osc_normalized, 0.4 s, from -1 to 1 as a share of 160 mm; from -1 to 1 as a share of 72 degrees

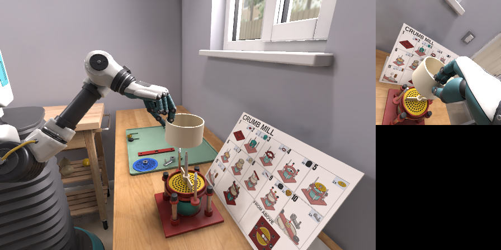R 512 -451 292, 29 -18 -94, 78 -52 34, 0, tips 14 39 124, 24 54 125, 5 54 126, -11 43 56, -22 42 51. Base. Camera 304 -959 490, 45 82 -36, 88 -48 1

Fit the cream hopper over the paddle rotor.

[-0.028, -0.131, -0.386, 0.005, 0.002, -0.068, 1.00, 0.000, 0.000, 0.000, 0.000, 0.000, 0.000, 0.000, 0.000, 0.000, 0.000, 0.000, 0.000, 0.000, 0.000, 0.000, 0.000, 0.000, 0.000]
